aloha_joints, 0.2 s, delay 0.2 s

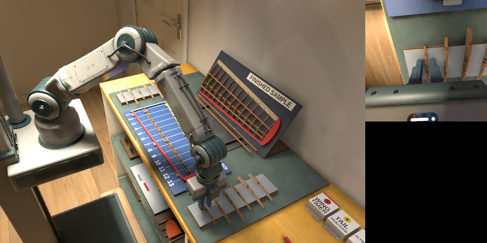R joints 34 51 -33 88 33 51 11, 389 -478 49, 0 0 -100, 100 1 0, 15. Torso joints 540. Base. Camera 66 -926 801, 37 69 -62, 89 -46 2
[0.596, 0.886, -0.575, 1.529, 0.569, 0.896, 0.196, 0.13, 0.540, 0.000, 0.000, 0.000]

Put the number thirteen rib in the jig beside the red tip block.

[0.596, 0.891, -0.572, 1.532, 0.572, 0.885, 0.195, 0.02, 0.540, 0.000, 0.000, 0.000]
